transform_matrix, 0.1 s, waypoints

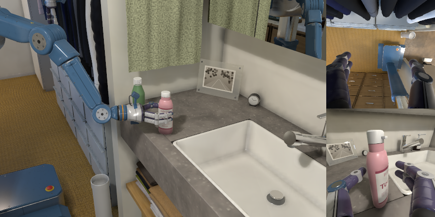R 637 -709 945, 96 -29 -6, -29 -96 0, 66, tips 0 -42 145, 12 41 146, -12 41 146. L 434 225 1110, 0 0 -100, 0 -100 0, 126, tips 0 75 145, 12 -74 147, -12 -74 147. Camera 134 -1638 1495, 42 79 -45, 88 -47 0
right matrix: 0.054 -0.287 0.957 0.637 -0.013 -0.958 -0.286 -0.709 0.998 0.003 -0.056 0.945; gripper: 0.066; thumb: 0.000 -0.042 0.145; index: 0.012 0.041 0.146; middle: -0.012 0.041 0.146
left matrix: 1.000 0.000 -0.002 0.434 0.000 -1.000 0.000 0.225 -0.002 0.000 -1.000 1.110; gripper: 0.126; thumb: 0.000 0.075 0.145; index: 0.012 -0.074 0.147; middle: -0.012 -0.074 0.147

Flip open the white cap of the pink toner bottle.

right matrix: 0.002 -0.275 0.961 0.632 0.000 -0.961 -0.275 -0.707 1.000 0.000 -0.002 0.947; index: 0.012 0.041 0.147
left matrix: 1.000 0.000 0.000 0.435 0.000 -1.000 -0.001 0.225 0.000 0.001 -1.000 1.110
